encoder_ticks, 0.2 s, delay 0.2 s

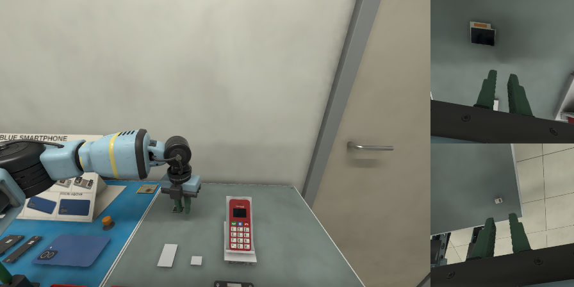R joints 146 58 -101 133 104 -88 55, 383 -231 90, 0 0 -100, 33 -94 0, 22. L joints 138 50 -102 102 -81 87 -117, 527 265 60, -1 0 -100, 20 -98 0, 18. Torso joints 300. Base. Head 22 22. Camera 233 35 436, 86 35 -38, 37 -93 0
3709,2706,900,3564,3231,1049,2669,22,3616,2614,883,3214,1123,3034,714,18,300,0,0,2048,2298,2299

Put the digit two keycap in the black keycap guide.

3703,2706,896,3564,3225,1052,2669,22,3603,2601,866,3082,1122,3026,779,18,303,0,0,2048,2298,2299
